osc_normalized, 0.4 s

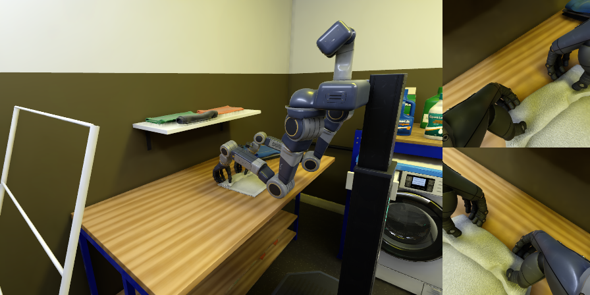R 547 -65 821, -13 20 -97, 99 13 -11, 35, tips 15 22 124, 21 72 125, 4 71 125, -12 72 121, -28 74 109. L 549 74 822, -14 -20 -97, -98 13 12, 35, tips 15 -21 125, 21 -72 126, 4 -71 125, -13 -72 122, -28 -75 109. Base. Camera -224 986 1354, 64 -72 -28, -75 -66 -3

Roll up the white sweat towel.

[-0.002, -0.002, -0.005, 0.000, 0.007, 0.000, 0.39, 0.000, 0.021, -0.001, 0.000, -0.025, 0.000, 0.000, -0.025, 0.000, 0.000, -0.024, 0.000, 0.000, -0.024, 0.000, 0.001, -0.001, -0.014, -0.002, 0.006, 0.001, 0.41, 0.000, -0.039, -0.001, 0.000, 0.036, 0.001, -0.005, 0.019, -0.001, 0.001, 0.023, -0.002, 0.003, 0.018, 0.003, 0.000, 0.000, 0.000]
